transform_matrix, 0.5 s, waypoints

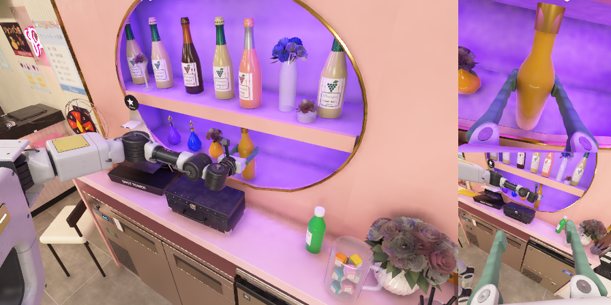R 423 -330 413, 40 89 -21, 87 -31 38, 124. L 810 413 260, 65 75 -14, 75 -66 1, 63. Camera 583 -468 843, 14 83 -55, 98 -21 -7
right matrix: -0.276 0.872 0.403 0.423 0.335 -0.306 0.891 -0.330 0.901 0.381 -0.208 0.413; gripper: 0.124
left matrix: 0.084 0.755 0.650 0.810 0.107 -0.656 0.747 0.413 0.991 0.006 -0.136 0.260; gripper: 0.063

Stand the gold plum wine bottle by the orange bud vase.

right matrix: -0.277 0.872 0.403 0.421 0.334 -0.306 0.892 -0.331 0.901 0.382 -0.207 0.413
left matrix: 0.142 0.767 0.626 0.836 0.172 -0.641 0.748 0.447 0.975 0.001 -0.223 0.256; gripper: 0.054
